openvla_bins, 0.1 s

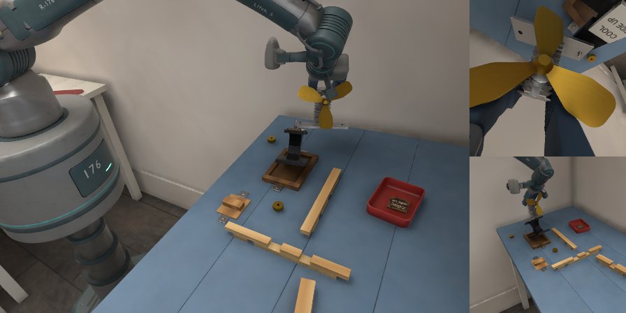R 219 -177 835, 15 25 96, -99 -2 16, 39. Base. Camera 1340, -12 -81 -58

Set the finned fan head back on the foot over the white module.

130 128 126 131 133 130 88 128 128 128
